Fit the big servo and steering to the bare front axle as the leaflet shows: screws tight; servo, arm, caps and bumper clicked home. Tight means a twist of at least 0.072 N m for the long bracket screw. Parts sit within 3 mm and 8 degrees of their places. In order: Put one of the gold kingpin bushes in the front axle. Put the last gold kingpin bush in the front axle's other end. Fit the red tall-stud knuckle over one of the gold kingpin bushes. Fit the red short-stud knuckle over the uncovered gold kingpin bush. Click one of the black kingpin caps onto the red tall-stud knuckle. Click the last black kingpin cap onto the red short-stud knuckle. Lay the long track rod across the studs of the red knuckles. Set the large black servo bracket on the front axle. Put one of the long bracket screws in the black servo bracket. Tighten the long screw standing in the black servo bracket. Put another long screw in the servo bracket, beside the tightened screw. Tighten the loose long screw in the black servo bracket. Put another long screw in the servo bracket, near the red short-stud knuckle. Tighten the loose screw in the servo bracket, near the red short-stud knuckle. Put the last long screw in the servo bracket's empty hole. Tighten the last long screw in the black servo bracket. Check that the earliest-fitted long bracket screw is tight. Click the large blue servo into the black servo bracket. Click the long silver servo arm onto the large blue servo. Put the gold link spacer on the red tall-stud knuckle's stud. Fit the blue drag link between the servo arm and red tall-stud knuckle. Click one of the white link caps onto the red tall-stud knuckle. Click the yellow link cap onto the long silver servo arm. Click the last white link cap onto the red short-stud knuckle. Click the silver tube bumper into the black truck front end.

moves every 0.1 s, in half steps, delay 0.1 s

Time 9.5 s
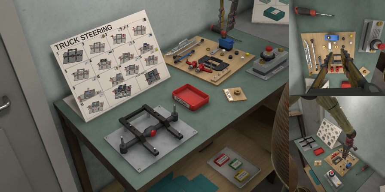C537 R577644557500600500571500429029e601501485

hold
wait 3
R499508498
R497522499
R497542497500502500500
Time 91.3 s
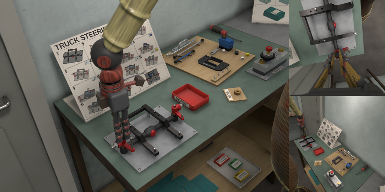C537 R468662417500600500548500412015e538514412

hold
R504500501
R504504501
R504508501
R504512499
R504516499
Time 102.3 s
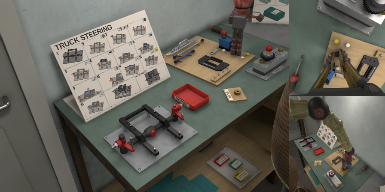C537 R592677558500600500457499410016e607524496

hold
hold
R501484497
R501466497
R499438498
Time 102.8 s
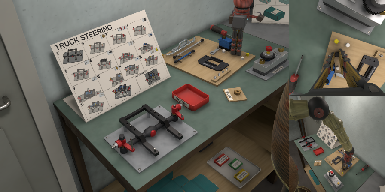C537 R593676558500600500457499410015e607523496

R498416494
R493402490
R487402479
R470416459
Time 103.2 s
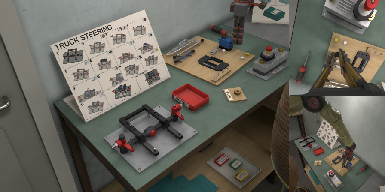C537 R592661558499600500457500410015e608512490

R453436437
R441462418499498498500
R434478410
R431490408498498501500
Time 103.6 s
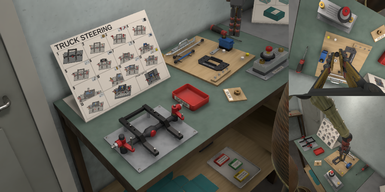C537 R584647546500600501458501409015e604499479

R434494410
R436498409498498501500
R434498410
R433498408499498503500
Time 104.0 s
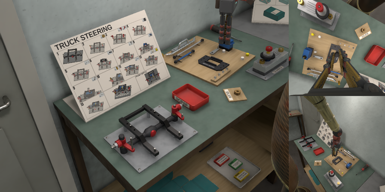C537 R569646528501600500459501409015e597494469

R433498408499498503500
R436496409
R436498409498498501500
R434498412
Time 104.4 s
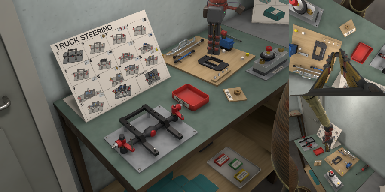C537 R554646508500600501460501408015e589491459

R434498412498498501500
R434496412499498503500
R436498409499498503500
R436498409499498503500
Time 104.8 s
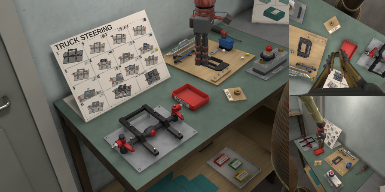C537 R538646487501600501461501408015e579489447

R436498411
R434498412498498501500
R434502412
R438510415498498501500
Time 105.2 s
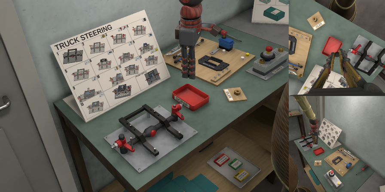C537 R526646471501600501462501407015e573489439

R444518423
R458528440
R473536460
R488534481
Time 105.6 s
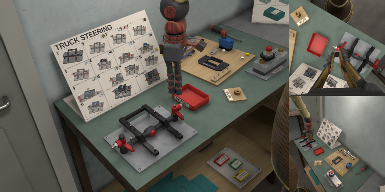C537 R513650455501600501463501407015e565493432

R496526495499498503500
R502514499
R504508499
R502502499
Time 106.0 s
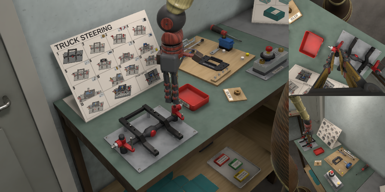C537 R511657452500600500464500407015e561497432

R502500499
hold
hold
hold
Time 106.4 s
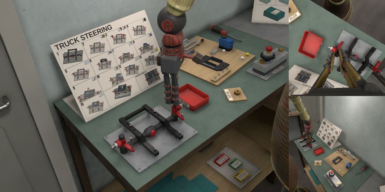C537 R511658452500600500464500407015e560498432

hold
hold
R505496503
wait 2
R504498499
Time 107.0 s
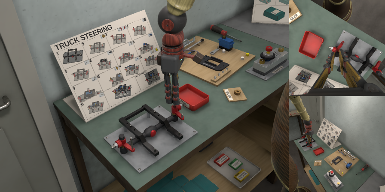C537 R512658453500600500464500407015e560498432

hold
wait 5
R504500499
R504504499
R504508499
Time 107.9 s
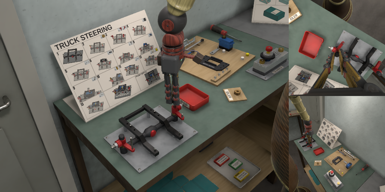C537 R512658453500600500464500407015e560498433

R504508499
R504508499
R504508499
R504508499
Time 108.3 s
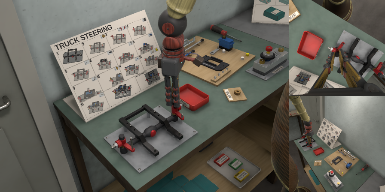C537 R512660453500600500464500407015e559499433

R504508499
R504508501
R504506501
R504496499
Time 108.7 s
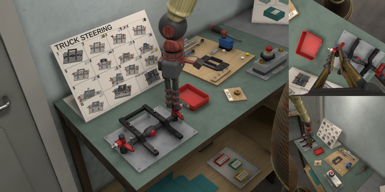C537 R512663453500600500464500407015e558501433

hold
hold
hold
hold
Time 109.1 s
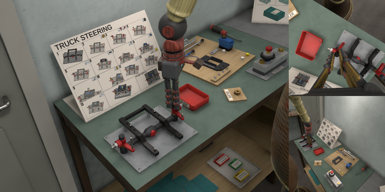C537 R512663453500600500464500407015e558501433

hold
R504500499
R504504499
R504508499
R504514499
R504516499
R504520499
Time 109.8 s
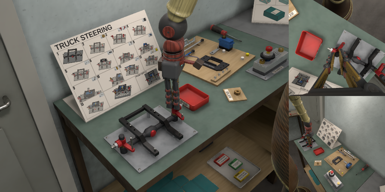C537 R512663453500600500464500407015e558501434

hold
hold
R504510499
R504502499
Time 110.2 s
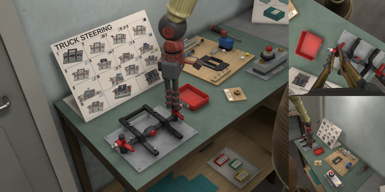C537 R512663453500600500464500407015e557502434

R504496499
R504490499
hold
hold
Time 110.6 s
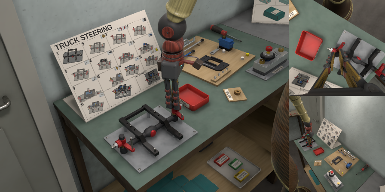C537 R512663453501600500464500407015e558501433

R504492499501500502510
R504494499500500500508
R504496499
hold
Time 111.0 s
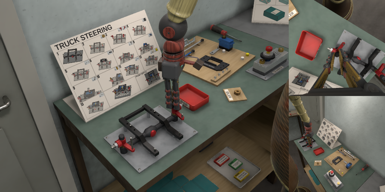C537 R512663453500600501464501407015e558501433

hold
hold
hold
hold
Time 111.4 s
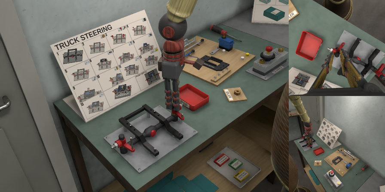C537 R512663453500600500464500407023e558501433

hold
R504484501
R505468503501502502500
R506444511501506502500
R509430522500512500489
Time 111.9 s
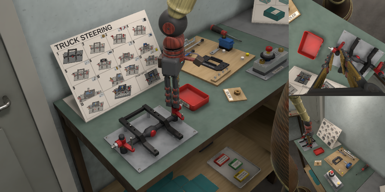C537 R512659453500600500463500407023e560499433

R511436543500520500500
R515454560499528498500
R518476572497534499500
R516488579500536500500
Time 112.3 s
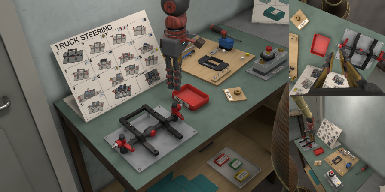C537 R515647463500600500448500414017e567492435

R520496577502538499500
R522498575502538499500
R520496576502538499500
R520496577502536499500
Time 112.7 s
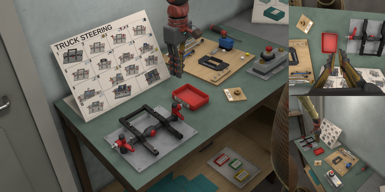C537 R518647480500600500427500432012e570493443

R521496579500536500500
R521498579500538500500
R521498579502538499500
R520498577502536499500
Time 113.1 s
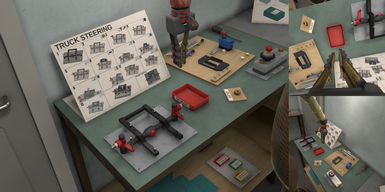C537 R522647497500600499411500454012e572496452

R518494578502536499500
R520496577502538499500
R520498577502538499500
R520496577503538501500
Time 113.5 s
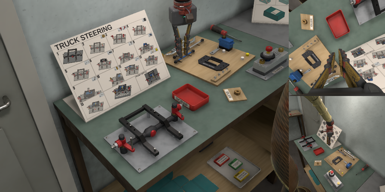C537 R526647516500600499401500484012e574500463

R520496577503538501500
R520496577502536499500
R520496577500536500500
R518496578500538500500
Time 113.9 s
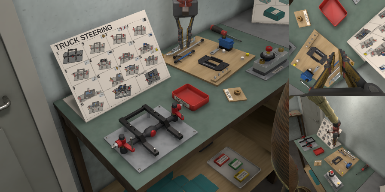C537 R530647530500600500400500508012e576504470

R520498577502538499500
R520496577502536499500
R522498577502536499500
R521498579503538501500
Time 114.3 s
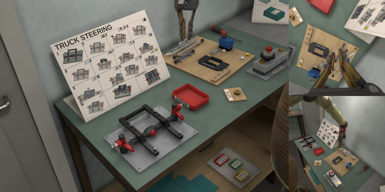C537 R534647547500600499406501535012e578510478

R520498577503538501500
R520500577502538499500
R518510572502534499500
R517520566501530502500
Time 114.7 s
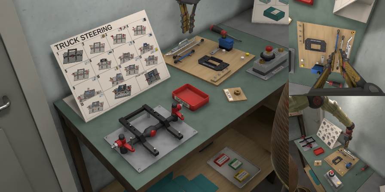C537 R538648564500600500419501559012e580518487

R513534548501524502500
R510540532502516499500
R506538511502508499500
R501524502
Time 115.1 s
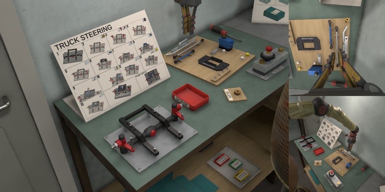C537 R540656574500600499429501571012e581529494

R501514496
R501508497
hold
R502500499
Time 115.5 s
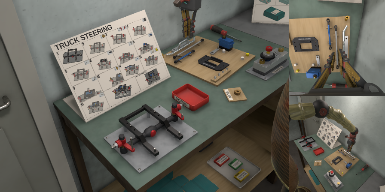C537 R540659574500600500430500571012e581532495

hold
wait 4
R501496496
hold
hold
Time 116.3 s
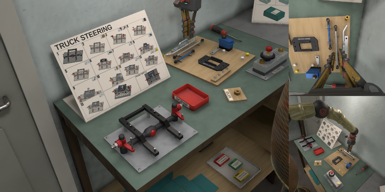C537 R540660574500600500430500571012e580532495

hold
R501508497
R501522497
R503540497
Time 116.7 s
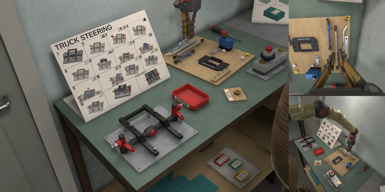C537 R540661574500600500430500571012e580532495

R502550499
R501554497
R501546497
R503532497
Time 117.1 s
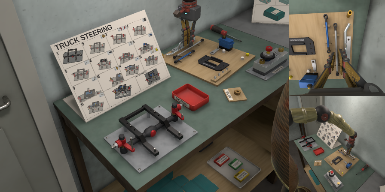C537 R539672574500600499430500571012e579540497

R503520497
R503510497
R501506497
hold
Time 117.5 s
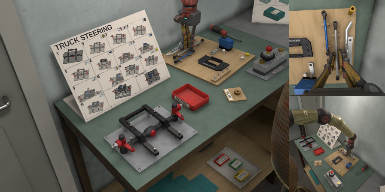C537 R540677574500600500430500571012e579544498

R501500497
hold
R502496499500500500488
hold
hold
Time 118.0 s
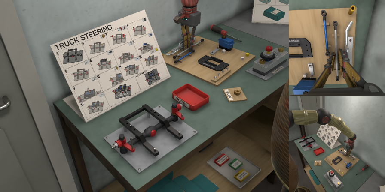C537 R540677574500600500430500571012e579545498

hold
hold
hold
hold
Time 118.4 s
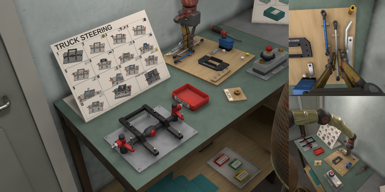C537 R540677574500600500430500571007e579545498

hold
hold
hold
hold
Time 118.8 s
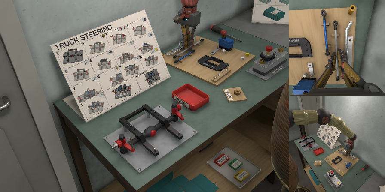C537 R540677574500600500430500571006e579545498

hold
R503484497
R503468497
R501440497
R501418496
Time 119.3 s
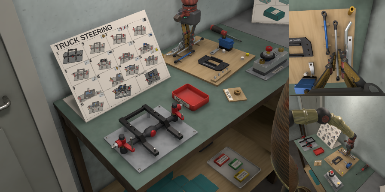C537 R540674574500600500430500571006e579542498

R499400490
R497402478
R489416453
R482436428499502498500
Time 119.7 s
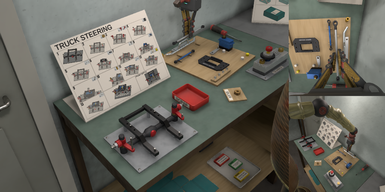C537 R539656572500600500430499571006e581528493

R477458407
R474476397498502501500
R474490391498502501500
R474496391498504501500
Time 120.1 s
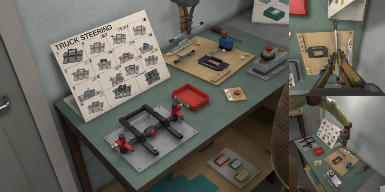C537 R534647554500600501431499572006e579513482

R475496393
R475496395
R475496393498502501500
R475496393
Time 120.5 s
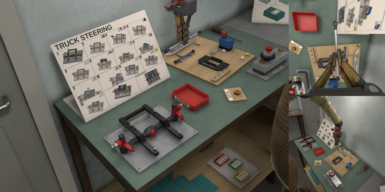C537 R528647531500600501432499573006e575505471

R476496392498502501500
R477496394497502499500
R475496395
R475496395498502501500
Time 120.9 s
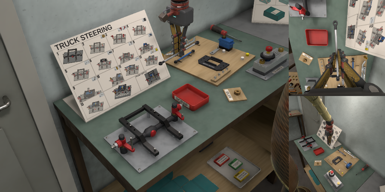C537 R522647509500600501433500574006e572499459

R475498395498504501500
R477496394
R475496393500502500500
R475496393
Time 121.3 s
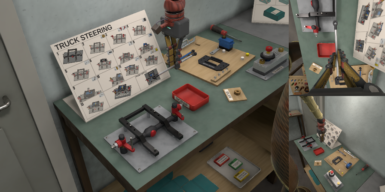C537 R516647486501600500435500576006e569495447

R475496393498502501500
R475496395
R475496395498502501500
R475496395498504501500
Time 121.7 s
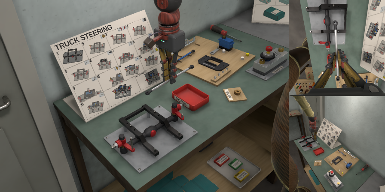C537 R509647463501600501435500576006e565493435

R473496395
R475498395
R476500398499502503500
R477504409
